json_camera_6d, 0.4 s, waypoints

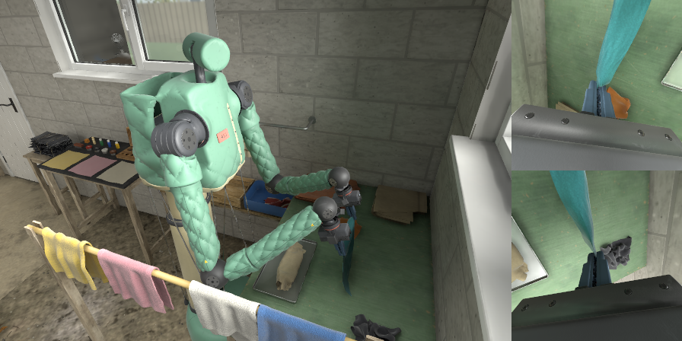R 335 316 1214, 40 85 35, 83 -16 -54, 3. L 431 204 1384, 40 85 36, -83 16 54, 3. Base. Camera 1974, -6 -85 -53
{"right": {"position": [0.335, 0.316, 1.214], "rotation": [0.398, -0.501, 0.768, 0.828, -0.165, -0.536], "gripper": 0.003}, "left": {"position": [0.431, 0.204, 1.384], "rotation": [-0.400, 0.507, -0.763, -0.826, 0.160, 0.540], "gripper": 0.003}, "base": [0.000, 0.000, 0.000]}

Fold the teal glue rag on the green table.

{"right": {"position": [0.319, 0.265, 1.201], "rotation": [0.398, -0.503, 0.767, 0.800, -0.218, -0.559], "gripper": 0.004}, "left": {"position": [0.410, 0.153, 1.374], "rotation": [-0.401, 0.509, -0.762, -0.797, 0.217, 0.564], "gripper": 0.004}, "base": [0.000, 0.000, 0.000]}
